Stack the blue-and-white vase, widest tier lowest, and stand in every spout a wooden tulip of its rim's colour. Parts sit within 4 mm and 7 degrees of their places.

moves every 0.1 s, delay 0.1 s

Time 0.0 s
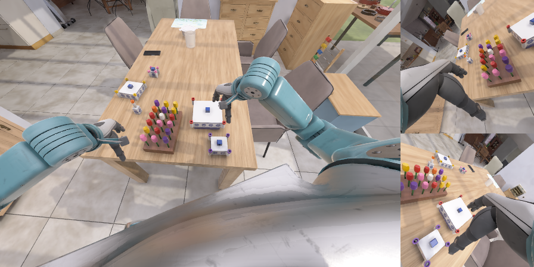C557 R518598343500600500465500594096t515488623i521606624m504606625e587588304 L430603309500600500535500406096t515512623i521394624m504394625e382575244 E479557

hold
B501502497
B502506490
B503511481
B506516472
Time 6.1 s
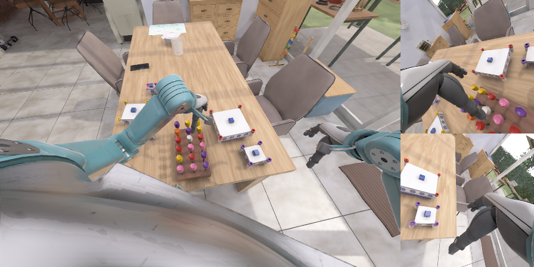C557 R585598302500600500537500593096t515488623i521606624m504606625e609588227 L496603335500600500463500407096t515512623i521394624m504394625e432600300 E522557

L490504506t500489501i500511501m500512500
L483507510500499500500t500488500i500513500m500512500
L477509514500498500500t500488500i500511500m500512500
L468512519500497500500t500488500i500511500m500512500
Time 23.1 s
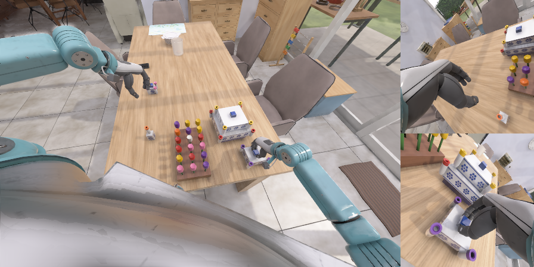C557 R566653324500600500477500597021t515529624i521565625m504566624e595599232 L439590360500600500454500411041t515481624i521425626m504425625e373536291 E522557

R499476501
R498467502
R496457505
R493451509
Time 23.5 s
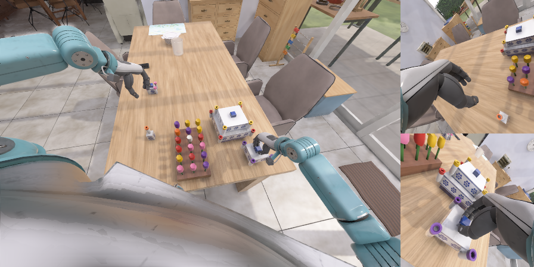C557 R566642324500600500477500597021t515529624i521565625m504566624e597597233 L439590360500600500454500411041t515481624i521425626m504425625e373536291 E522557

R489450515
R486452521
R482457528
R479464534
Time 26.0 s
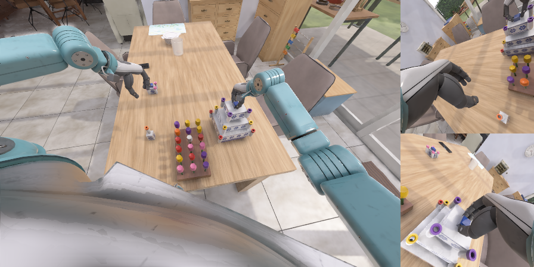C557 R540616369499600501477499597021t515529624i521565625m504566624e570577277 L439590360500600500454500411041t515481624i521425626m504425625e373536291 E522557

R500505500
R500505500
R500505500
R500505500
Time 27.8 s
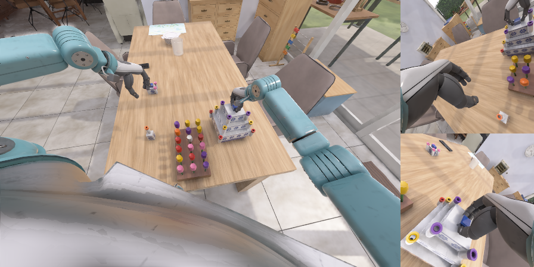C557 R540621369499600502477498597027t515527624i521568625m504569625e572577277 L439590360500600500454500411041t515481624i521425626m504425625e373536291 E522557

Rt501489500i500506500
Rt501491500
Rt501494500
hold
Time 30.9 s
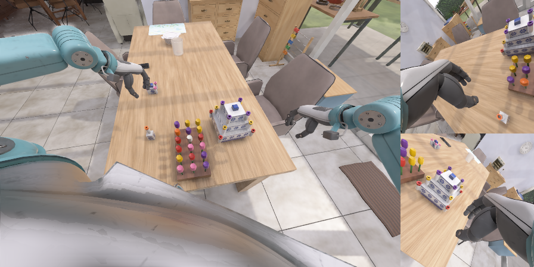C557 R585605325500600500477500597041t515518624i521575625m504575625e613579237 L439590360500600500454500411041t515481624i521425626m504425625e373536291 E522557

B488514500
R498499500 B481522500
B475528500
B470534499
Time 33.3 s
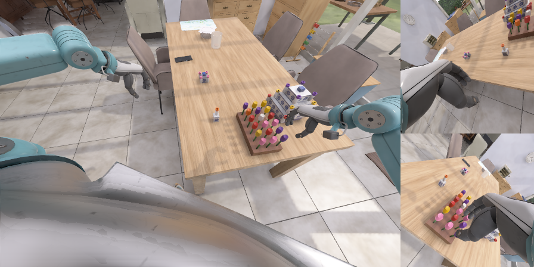C557 R585605325500600500477500597041t515518624i521575625m504575625e612579237 L439590360500600500454500411041t515481624i521425626m504425625e372536291 E522557

B498554499
B498559499
B497562500
B497563500
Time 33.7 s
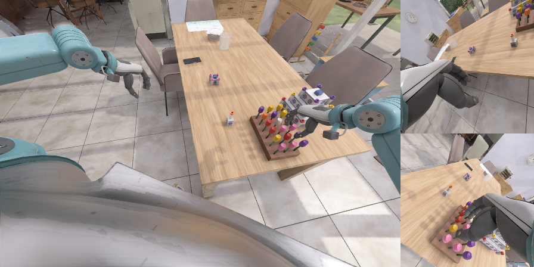C557 R585605325500600500477500597041t515518624i521575625m504575625e613579237 L439590360500600500454500411041t515481624i521425626m504425625e373536291 E522557

B497562500
B498558500
B498552500
B498545499
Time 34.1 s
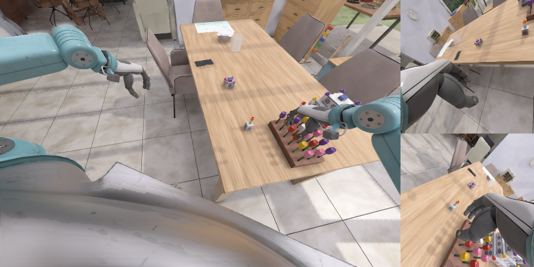C557 R585605325500600500477500597041t515518624i521575625m504575625e614579237 L439590360500600500454500411041t515481624i521425626m504425625e374536291 E522557

B498536499
B499526500
B500515500
B501506500
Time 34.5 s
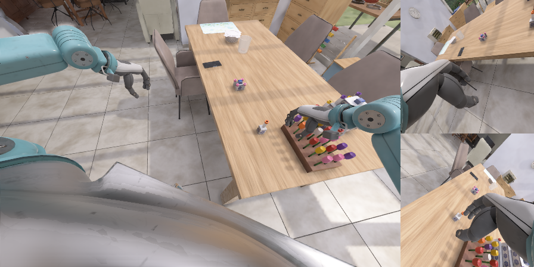C557 R585605325500600500477500597041t515518624i521575625m504575625e614579237 L439590360500600500454500411041t515481624i521425626m504425625e374536291 E522557

B507505500
B516512500
B525522500
B533530500
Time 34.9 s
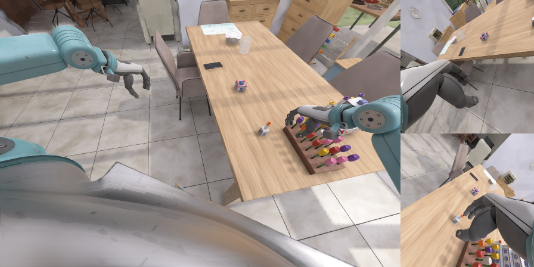C557 R585605326500600501477499597041t515518624i521575625m504575625e613579239 L439590361500600501454501411041t515481624i521425626m504425625e373536292 E522557

B540535500
B544538500
B546540499
B547541499
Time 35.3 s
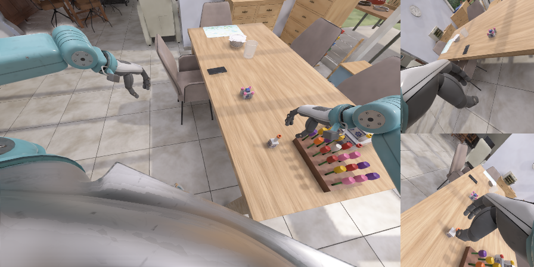C557 R585605325500600500477500597041t515518624i521575625m504575625e613579237 L439590360500600500454500411041t515481624i521425626m504425625e373536291 E522557

B545540500
B542537500
B537532500
B530526500
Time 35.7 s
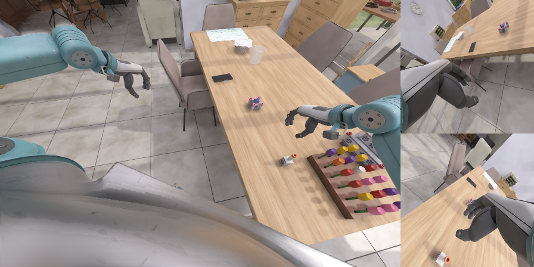C557 R585605325500600500477500597041t515518624i521575625m504575625e614579237 L439590360500600500454500411041t515481624i521425626m504425625e374536290 E522557

B522519500
B513511499
B506504499
B508501500
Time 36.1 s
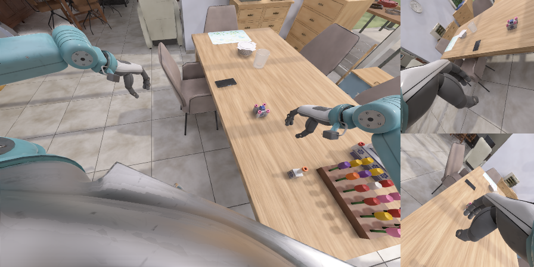C557 R585605325500600500477500597041t515518624i521575625m504575625e614579237 L439590360500600500454500411041t515481624i521425626m504425625e374536290 E522557

B518502500
B531504500
B542505500
B551506500
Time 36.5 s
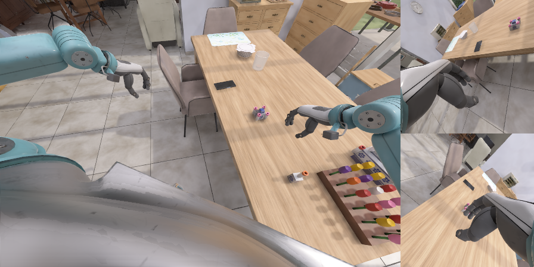C557 R585604326500600500477500597041t515518624i521575625m504575625e613579238 L439590361500600501454501411041t515481624i521425626m504425625e374536291 E522557

B558507499
B561507499
B561507500
B560507500
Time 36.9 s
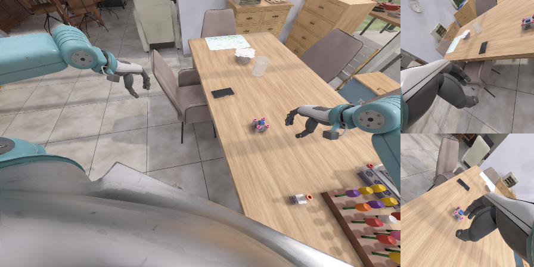C557 R585605325500600500477500597041t515518624i521575625m504575625e613579237 L439590360500600500454500411041t515481624i521425626m504425625e373536291 E522557

B555507499
B548506499
B539505500
B529503500
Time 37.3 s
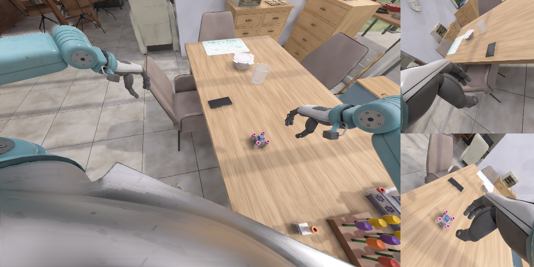C557 R585605325500600500477500597041t515518624i521575625m504575625e613579237 L439590360500600500454500411041t515481624i521425626m504425625e373536290 E522557

B517502500
hold
hold
hold
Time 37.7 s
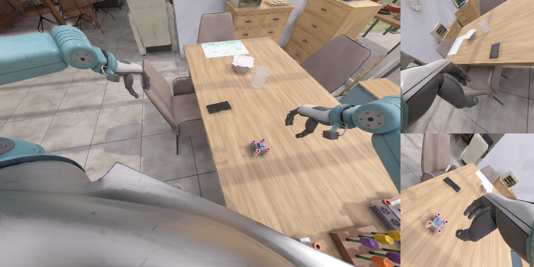C557 R585605325500600500477500597041t515518624i521575625m504575625e613579237 L439590360500600500454500411041t515481624i521425626m504425625e373536290 E522557

hold
hold
hold
hold
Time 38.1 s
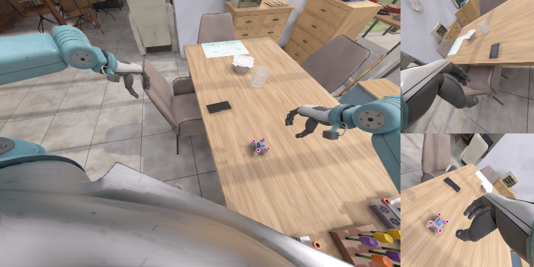C557 R585605325500600500477500597041t515518624i521575625m504575625e613579237 L439590360500600500454500411041t515481624i521425626m504425625e373536290 E522557

E497500
E479500
E449500
E415500
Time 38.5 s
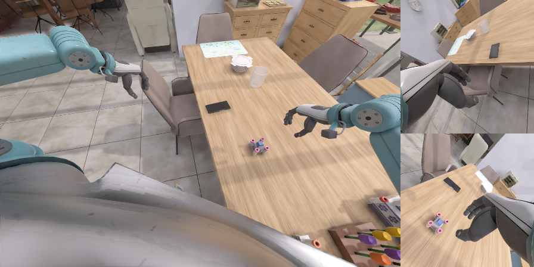C557 R583605327500600500475500597041t515518624i521575625m504575625e613579240 L436590359500600500456500410041t515481624i521425626m504425625e372536288 E520557

E386500
E369500
E366500
E377500
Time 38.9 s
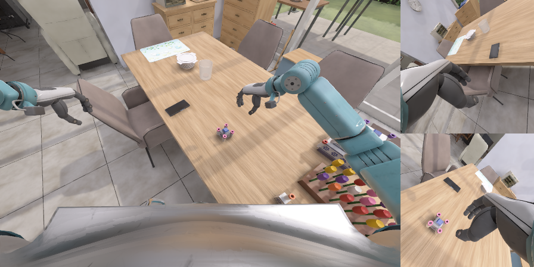C557 R536605355500600500436500577041t515518624i521575625m504575625e600579289 L389590321500600500499500400041t515481624i521425626m504425625e362536229 E495557

E402500
E436500
hold
hold
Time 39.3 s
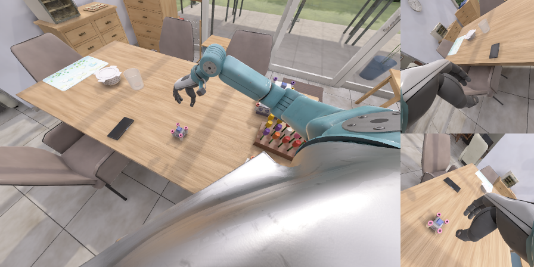C557 R478605359500600500408500539041t515518624i521575625m504575625e565579330 L363590263500600500544500410041t515481624i521425626m504425625e380536168 E468557

hold
hold
hold
hold
R499503500500502500500t500501500
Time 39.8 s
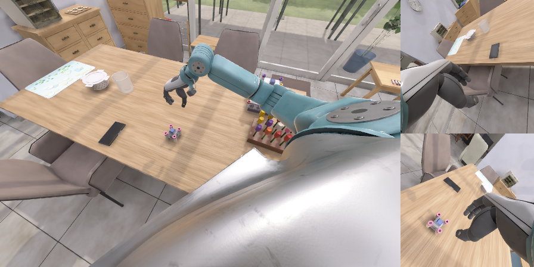C557 R472605358500600500406500535041t515518624i521575625m504575625e561579333 L362590257500600500548500412041t515481624i521425626m504425625e383536163 E466557

R497507500500504500500t500503500i500499500
R496511500500508500500t501509499i500495500m500498500
R495514499500511500500t500502500i500499500m501500500
R495516499500514500500t501508499i500495500m500497500
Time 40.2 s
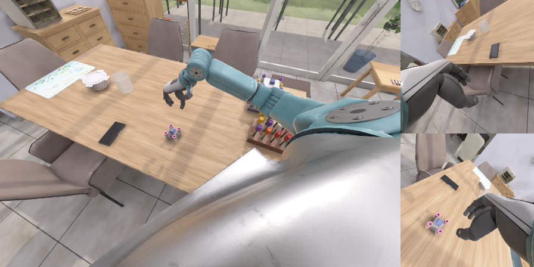C557 R471608358500600500410500543035t515523624i521572625m504574625e560581332 L362590256500600500548500412041t515481624i521425626m504425625e383536163 E466557

R494516499500517500500t500497500i500501500m500499500
R494516499500519500500
R494515499501519500500
R495514500501519500500
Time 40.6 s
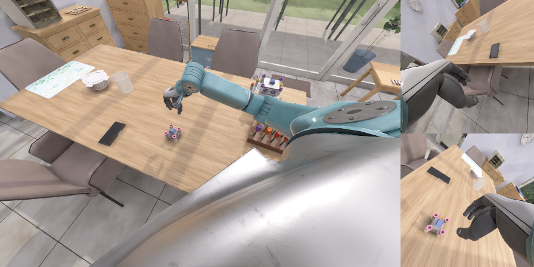C557 R469615358500600500424500565035t515522624i521572625m504573625e557586329 L362590256500600500548500412041t515481624i521425626m504425625e383536163 E466557

R496514499500519500500
R495514499500519500500
R495513499500518500500
R495513499500518500500
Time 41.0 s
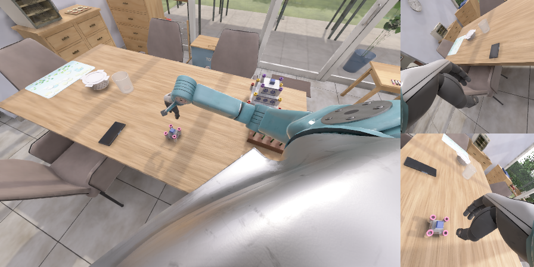C557 R466621358500600500445500584037t515521624i521573625m504573625e551591324 L362590256500600500548500412041t515481624i521425626m504425625e383536163 E466557

R495513499500519500500
R496513499501519499500
R496512499501519499500
R495512499500519500500
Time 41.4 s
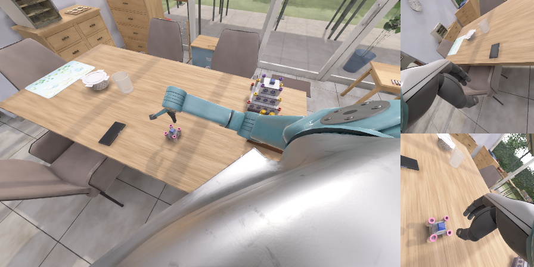C557 R464627357500600500471500596037t515521624i521573625m504573625e543595320 L362590256500600500548500412041t515481624i521425626m504425625e383536163 E466557

R495513498500518500500
R495514498500518500500
R494514498500519500500
R494514499500519500500
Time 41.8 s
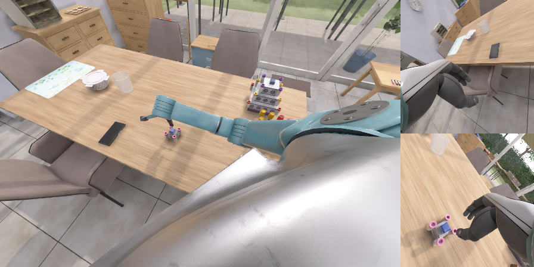C557 R462632357500600500498500600037t515521624i521573625m504573625e534598315 L362590256500600500548500412041t515481624i521425626m504425625e383536163 E466557

R494514499501518500500e479499493
R494515498501518500500
R494516499500517500500
R495515499500514500500
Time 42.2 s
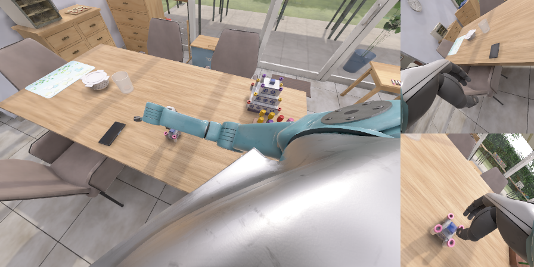C557 R460639356500600500526500597037t515521624i521573625m504573625e525598311 L362590256500600500548500412041t515481624i521425626m504425625e383536163 E466557

R497514499500511500500
R498512499500507500500
R499509500500504500500
R500506500
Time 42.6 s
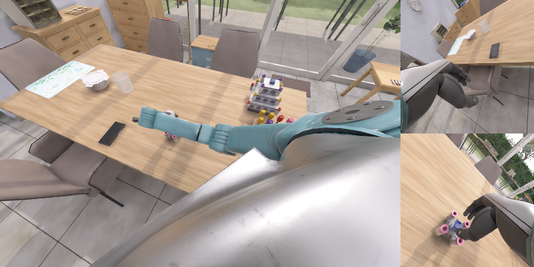C557 R458645356500600500540500592037t515521624i521573625m504573625e518597308 L362590257500600500548500412041t515481624i521425626m504425625e383536163 E466557

hold
R500501500
hold
hold
R501504500
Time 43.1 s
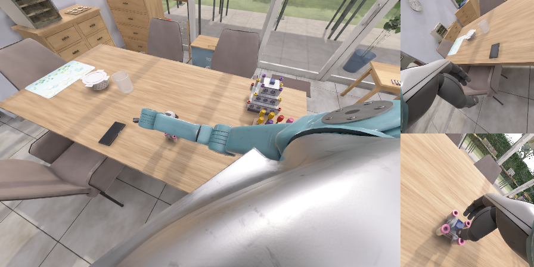C557 R458646356500600500540500591037t515521624i521573625m504573625e518597308 L362590256500600500548500412041t515481624i521425626m504425625e383536163 E466557

R502508500
R502513500
R500515500
R500512500
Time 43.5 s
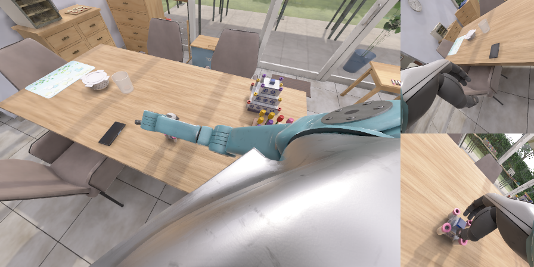C557 R459650356500600500540500592037t515521624i521573625m504573625e518598307 L362590256500600500548500412041t515481624i521425626m504425625e383536163 E466557

R500507500
R500504500
hold
hold
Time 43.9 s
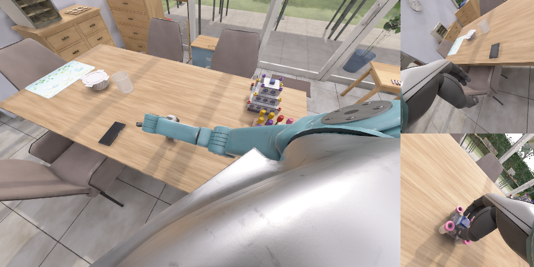C557 R459653356500600500540500592037t515521624i521573625m504573625e517598306 L362590256500600500548500412041t515481624i521425626m504425625e383536163 E466557

hold
Rt500505500i500495500m500495500
Rt500510500i500490500m500490500
Rt500508500i500492500m500492500
Rt500504500i500498500m500499500
Rt501508498i500496498m500500499
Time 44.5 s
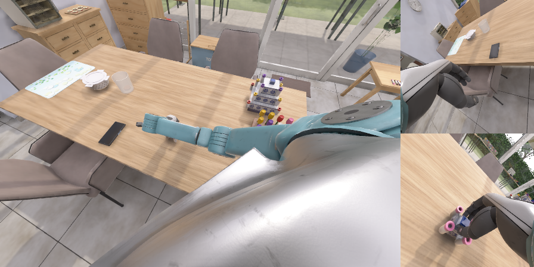C557 R459653356500600500540500592023t515527624i521566625m504566625e517598306 L362590256500600500548500412041t515481624i521425626m504425625e383536163 E466557

Rt501514496i499492497m500497498
hold
Rt501513496i499491498m500495499
hold
Ri500490498
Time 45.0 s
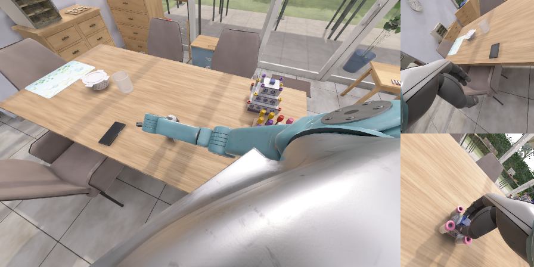C557 R459653356500600500540500592021t515530624i520566625m504566625e517598306 L362590256500600500548500412041t515481624i521425626m504425625e383536163 E466557

hold
R500497500
R500492500
R504487501
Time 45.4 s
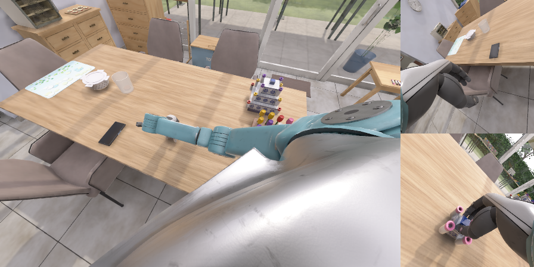C557 R459652356500600500540500592021t515529624i521565625m504566625e517598306 L362590256500600500548500412041t515481624i521425626m504425625e383536163 E466557

R510484504500499500500
R519482508
R528480511
R537480514e535503513
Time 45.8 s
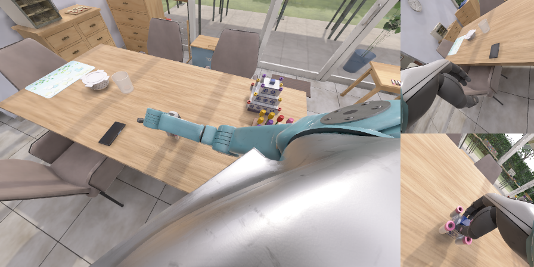C557 R463646358500600500539500592021t515529624i521565625m504566625e522599308 L362590257500600500548500412041t515481624i521425626m504425625e383536163 E466557

R543479517e539501515
R546480519e540499512
R546480519500499500500e540497510
R546481519e539495509
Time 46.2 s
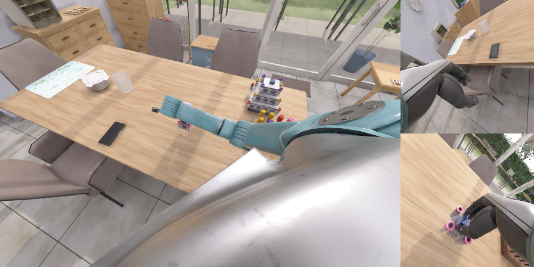C557 R481637365500600500539500592021t515529624i521565625m504566625e538600314 L362590256500600500548500412041t515481624i521425626m504425625e383536163 E466557

R546481519e538493509
R546481519
R545481520
R545481520500499499500
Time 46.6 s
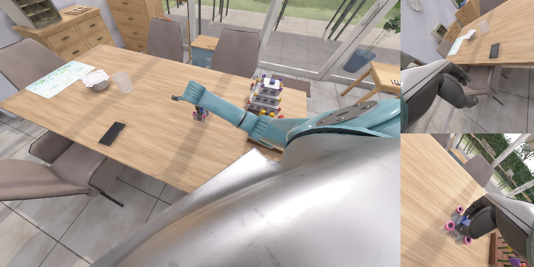C557 R501629373499600500538500592021t515529624i521565625m504566625e556597317 L362590256500600500548500412041t515481624i521425626m504425625e383536163 E466557

R546481520
R546481520
R546481520500499500500e535481503
R546481520e534479502
